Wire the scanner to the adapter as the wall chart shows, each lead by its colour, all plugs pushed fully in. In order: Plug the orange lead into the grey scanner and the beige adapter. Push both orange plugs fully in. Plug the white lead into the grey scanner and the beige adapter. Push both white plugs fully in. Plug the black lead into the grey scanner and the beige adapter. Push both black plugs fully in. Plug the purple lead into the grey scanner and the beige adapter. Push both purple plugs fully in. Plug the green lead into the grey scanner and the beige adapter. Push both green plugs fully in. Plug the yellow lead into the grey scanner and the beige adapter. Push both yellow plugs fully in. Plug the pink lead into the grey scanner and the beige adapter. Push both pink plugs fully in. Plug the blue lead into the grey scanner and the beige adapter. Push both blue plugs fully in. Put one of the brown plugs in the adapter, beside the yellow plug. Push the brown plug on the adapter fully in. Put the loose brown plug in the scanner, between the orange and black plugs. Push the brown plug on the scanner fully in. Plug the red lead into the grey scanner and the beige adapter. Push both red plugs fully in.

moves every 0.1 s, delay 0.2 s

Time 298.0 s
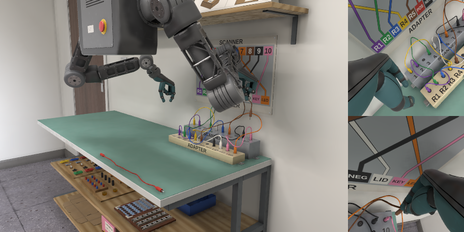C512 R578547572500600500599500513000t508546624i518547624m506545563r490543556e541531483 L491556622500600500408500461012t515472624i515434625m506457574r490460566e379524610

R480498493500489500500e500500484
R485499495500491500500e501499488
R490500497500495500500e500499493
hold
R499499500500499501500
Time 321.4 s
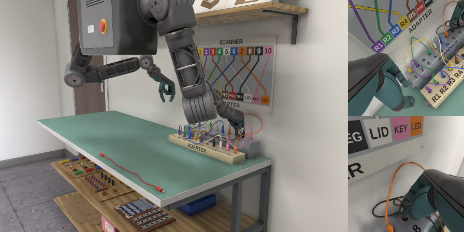C512 R572583584523582553592500461000t517539625i519554626m506544571r490540563e521541479 L491556622500600500408500461012t515472624i515434625m506457574r490460566e379524610

hold
Rm500500497r500501497
R499506498
R497508497m500500497r500501498
R496510496
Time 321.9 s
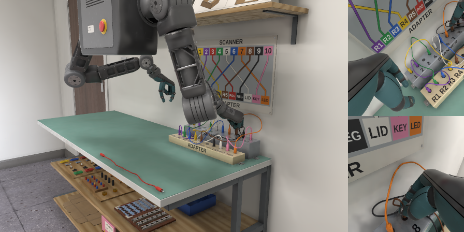C512 R572584584523581553592500461000t517540624i519554626m506544566r490541558e520541478 L491556622500600500408500461012t515472624i515434625m506457574r490460566e379524609

R496512496
R496513496m500501499r500502499
hold
R497509497499500501500
hold
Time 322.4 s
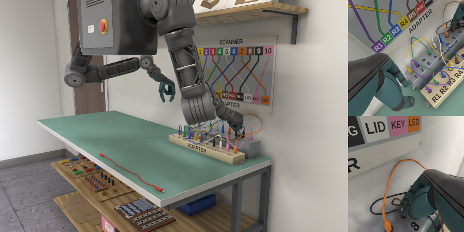C512 R572585583523581554592499461000t517540624i520555626m506545563r490543556e520541477 L491556622500600500408500461012t515472624i515434625m506457574r490460566e379524609

hold
R499504499t500515494i500483492r500500501e504499501
R501499500t499504497i499492496m500499504r500498504
R501499500t498492500i497505499m500500506r500500506
R500499500t498489500i497511500m500498508r500498508
R498496498t499489500i498513500m500499507r500498507 L497503497501500501500
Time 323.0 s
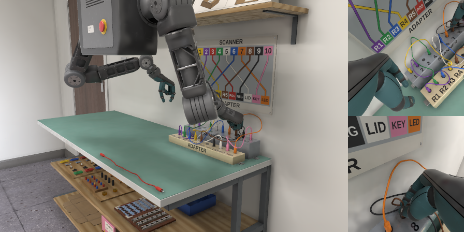C512 R572585583523582553592500461000t516538624i519554625m506544565r490542558e521541478 L491556622500600500408500461012t515472624i515434625m506457574r490460566e379524609

R494491496t499494500i497509500m500500502r500498504 L493507493503499502500
R487483493t500498500m500500502 L488513488506498503500
R480477490i498502500m500500502 L483517483508498505500
R472477487497498500500i500499500 L480519481509498506500
R468481484493496499500e495500486 L480521481510497506500
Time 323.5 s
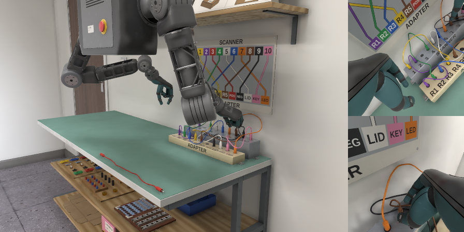C512 R567578580523582553592500461013t515527624i515568625m507543574r490540566e519541474 L486560618496600507409499459012t515472624i515434625m506457574r490460566e376524605

R469490478487493498500e499498484 L480521480510497506500
R472500472482491498500i500499500e500498483 L480521479510498506500
R472508469479489497500e501497483 L479521480510498506500
R472511468477488497500e502497484 L479521480510497507500
R473512467476488497500e502497485 L479521480510497506500
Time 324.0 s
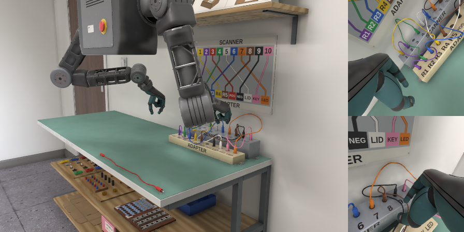C512 R552574568520591537596490472012t515527624i515566625m507543574r490540566e517541467 L476570609486596523411498454012t515472624i515434625m506457574r490460566e371523595

R474513467476489497500e501497486 L480521480510498506500
R473513468477488497500e501497488 L479521481510498506500
R472513467477488497500e498498488 L479521481510497506500
R472513466477489497500e484500486 L479518480509497506500
R472513467477489498500e469501483 L477514479508498505500
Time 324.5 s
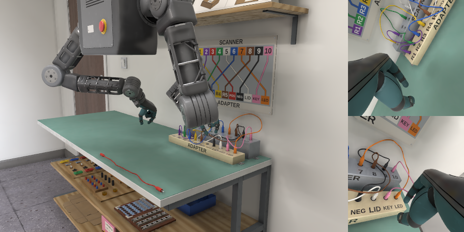C512 R536581547523597496597477505012t515527624i515566625m507543574r490540566e518539457 L463582598472587541415497448012t515472624i515434625m506457574r490460566e367523582

R470513466479489498500e461499479 L475511478508498505500
R469511464481490498500e458496476 L474508478507498505500
R470509461483492498500e457492473 L475507477507498504500
R469508461485493498500e456487472 L475506477507498504500
R468507460485493497500e458484473 L475506477506498504500
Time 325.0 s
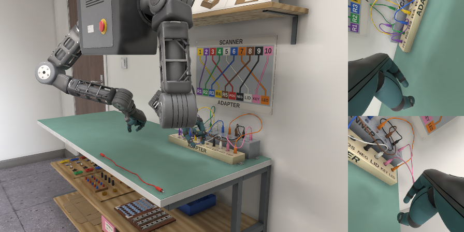C512 R522587529530590467593480530012t515527624i515566625m507543574r490540566e503538449 L451587588464579550417497445012t515472624i515434625m506457574r490460566e364521575

R468508459485492497500e469483475 L475506477506498504500
R468508460485492498500e474481476 L474506478507498504500
R469508460485493498500e478481479 L475506477507498504500
R468508460486493498500e476480481 L474506477506498504500
R468508460486493498500e480481483 L475506478506498504500
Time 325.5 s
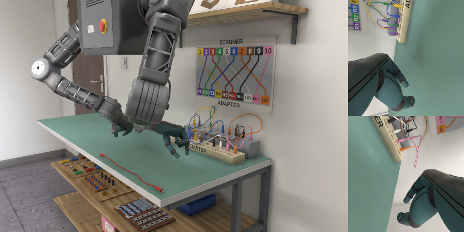C512 R505590506539576449587487547012t515527624i515566625m507543574r490540566e483530434 L437590576457569558419499441012t515472624i515434625m506457574r490460566e362518567

R469507461486493498500 L475506479506499504500
R472506464487494498500 L478506481506499504500
R480505473490495499500 L483504485504498503500
R486504482493497500500 L489503490503499502500
R494502492 L495501496
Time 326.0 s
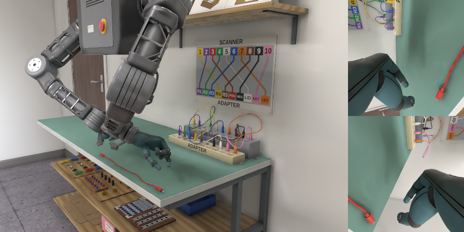C512 R489593486549561437580497560012t515527624i515566625m507543574r490540566e475521426 L424593565451559564421500439012t515472624i515434625m506457574r490460566e361516560

R498501498499500500500
R500500500
hold
R500502500 L500503500500499500500
R499513499500501500500 L499514501500498500500
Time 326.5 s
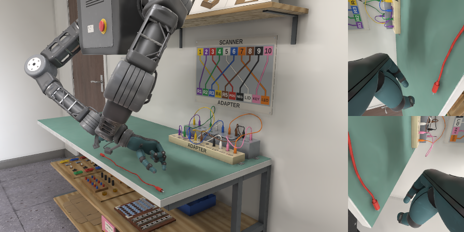C512 R487594482550558436579500562012t515527624i515566625m507543574r490540566e474519425 L422593564450557565421500439012t515472624i515434625m506457574r490460566e362515558

R499524498 L499525502499496501500
R498530498500501500500 L499531502499496501500
R498531498500502500500 L499531501500497500500
R499525499 L499524501500498500500
R500516500500500500500 L500516501
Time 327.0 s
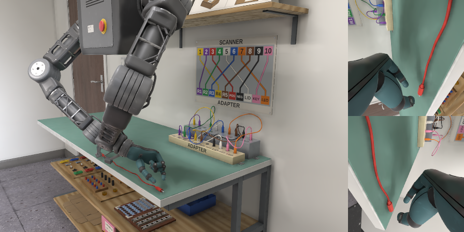C512 R486606481549557434580500560012t515527624i515566625m507543574r490540566e472523430 L421606564446557562424500434012t515472624i515434625m506457574r490460566e368520555

R500507500 L500508500
hold
hold
Rt501503499i501497499m500500499
Rt501506499i501494499m500500497r500500497
L500501498
